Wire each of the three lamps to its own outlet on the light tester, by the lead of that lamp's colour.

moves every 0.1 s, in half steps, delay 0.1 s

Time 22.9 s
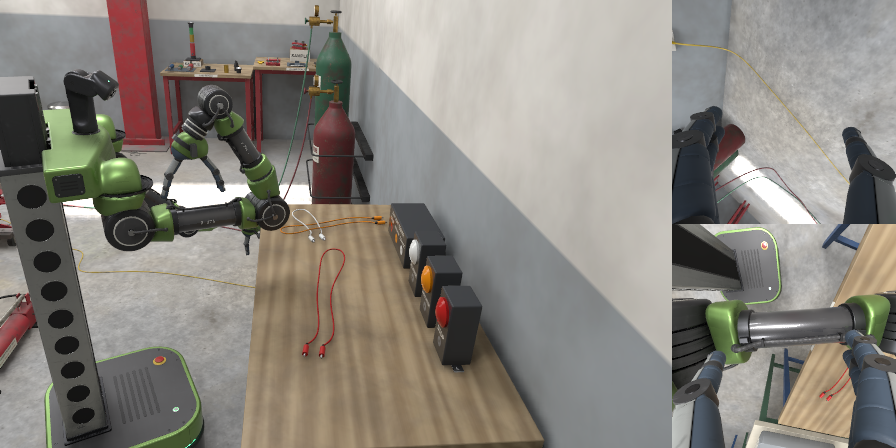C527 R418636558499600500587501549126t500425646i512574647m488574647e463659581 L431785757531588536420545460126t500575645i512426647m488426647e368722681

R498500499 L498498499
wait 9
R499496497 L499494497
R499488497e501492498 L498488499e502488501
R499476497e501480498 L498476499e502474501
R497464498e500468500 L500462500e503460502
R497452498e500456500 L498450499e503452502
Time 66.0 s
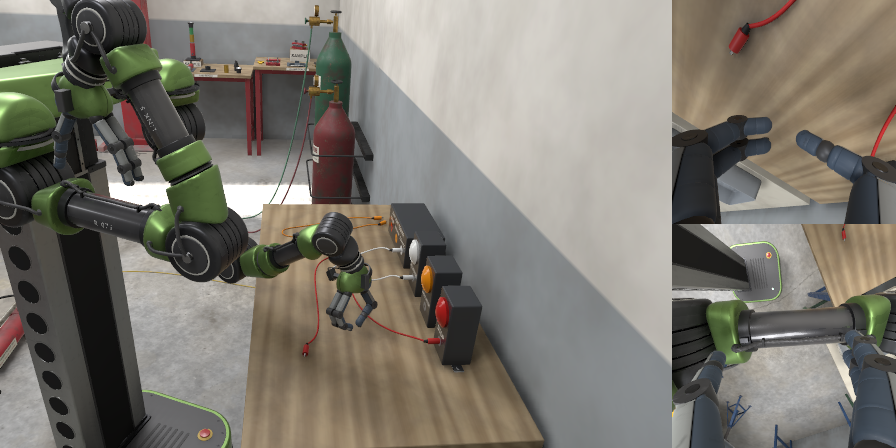C527 R410581447499600500595501469126t500425646i512574647m488574647e459604430 L521689487500594467580520557023t500520630i512480631m488480630e446677538

L391532507514584485500
L405536508514580485500
L426536508510566488500
L449530505508548491500
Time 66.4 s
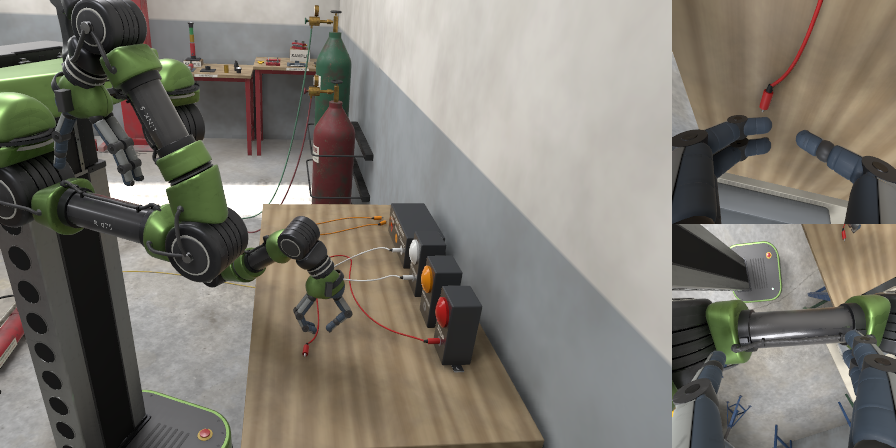C527 R410581447499600500595501469126t500425646i512574647m488574647e459604430 L504693488494597477598509516023t500520630i512480631m488480630e433684545

L471518505503528495500
L485510502
hold
L497500501
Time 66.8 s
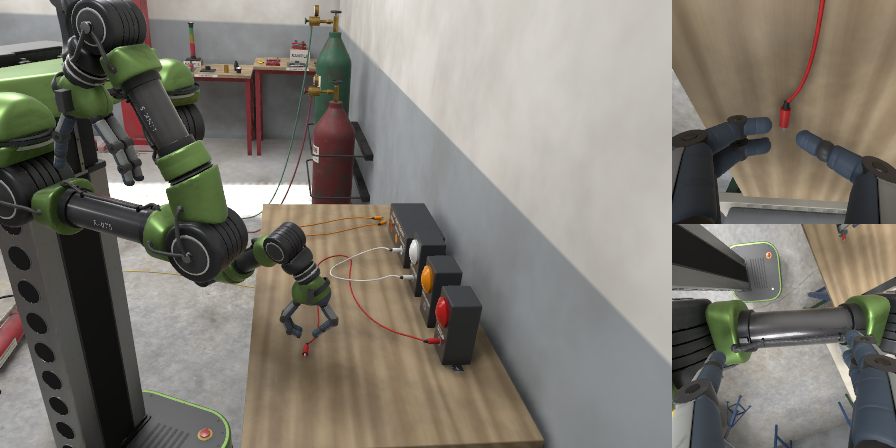C527 R411581447499600500595501469126t500425646i512574647m488574647e459604430 L497697489494598481600505495023t500520630i512480631m488480630e427687548

hold
hold
L499512502
L500528500
L500544500
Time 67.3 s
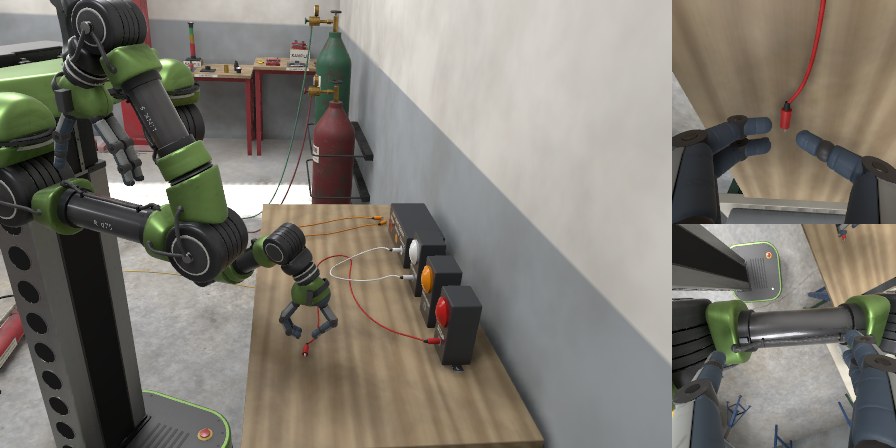C527 R411581447499600500595501469126t500425646i512574647m488574647e459604430 L497698489494598481600505494023t500520630i512480631m488480630e427687549

L499550502
L499546502
L497534501500500500500
L497520501
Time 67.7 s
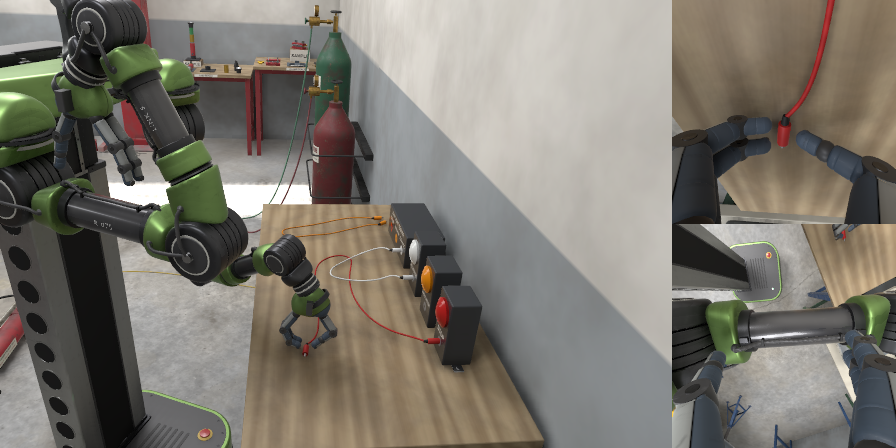C527 R411581447499600500595501469126t500425646i512574647m488574647e459604430 L497706489494598481600505494023t500520630i512480631m488480630e424688551

hold
hold
hold
Lt500495500i500505500m500505500
hold
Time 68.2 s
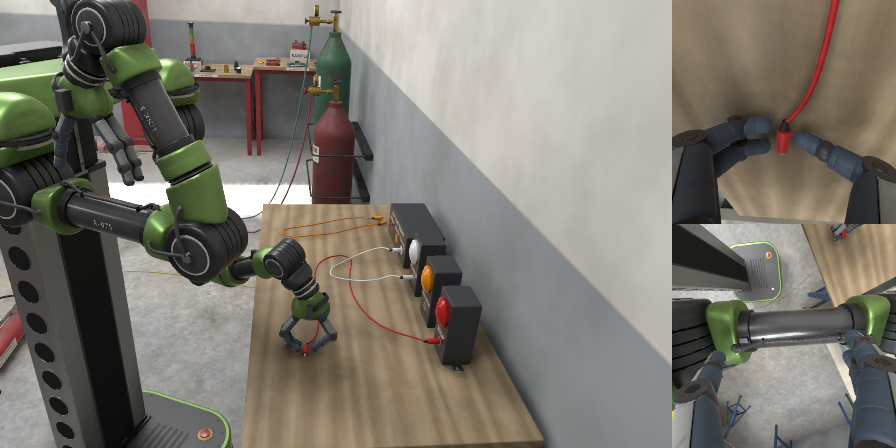C527 R410581447499600500595501469126t500425646i512574647m488574647e459604430 L497708489494598481600505494023t500520630i512480631m488481630e423688551

L499500502t500495500i500505500m500505500
L499500502t500495500i500506500m500505500
Lt500495500i500505500m500505500
Lt500495500i500506500m500505500
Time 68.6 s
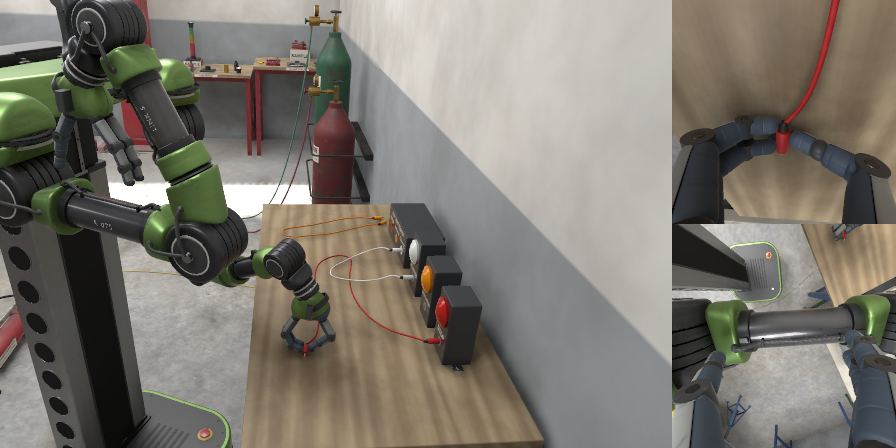C527 R411581447499600500595501469126t500425646i512574647m488574647e459604430 L497708489494598481600505494010t500513629i512487631m488487631e423688551

Lt500499500i500501500m500501500
Lt500497498i500503498m500502498
Lt500497497
Lt500495497i500504498m500504498
Lt500496498
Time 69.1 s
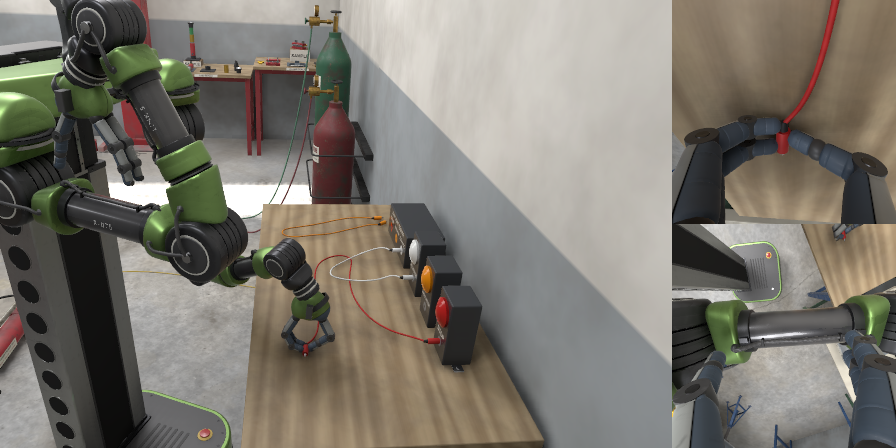C527 R411581447499600500595501469126t500425646i512574647m488574647e459604430 L497708489494598481600505494007t500512629i512489631m488487631e423688551

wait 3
Lt500495498i500504498m500505498
hold
Lt500494497i500505498
hold
Lt500493496i500506497m500506497
